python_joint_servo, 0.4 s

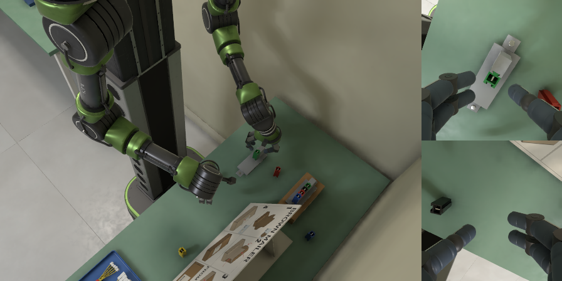R joints -15 -20 106 37 -101 71, 279 -100 900, 0 0 -100, 60 -80 0, 35, tips 0 -27 145, 12 26 147, -12 26 147. L joints -27 -26 106 -30 -63 -122, 289 163 869, -15 1 -99, 91 38 -13, 36, tips 0 27 145, 12 -26 147, -12 -26 147. Torso joints 808. Base. Camera 597 -458 2019, -34 39 -86, 72 69 2
right.servo_j([-0.261, -0.343, 1.848, 0.650, -1.758, 1.232])
right.gripper.move(0.035)
right.move_thumb(0.000, -0.027, 0.145)
right.move_index(0.012, 0.026, 0.147)
right.move_middle(-0.012, 0.026, 0.147)
left.servo_j([-0.464, -0.460, 1.850, -0.521, -1.097, -2.135])
left.gripper.move(0.036)
left.move_thumb(0.000, 0.027, 0.145)
left.move_index(0.012, -0.026, 0.147)
left.move_middle(-0.012, -0.026, 0.147)
torso.move(0.808)
base.move(0.000, 0.000, 0.000)

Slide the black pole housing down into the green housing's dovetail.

right.servo_j([-0.397, -0.310, 1.824, 0.497, -1.934, 0.837])
right.move_index(0.012, 0.026, 0.146)
left.servo_j([-0.309, -0.635, 2.154, -0.597, -1.244, -2.021])
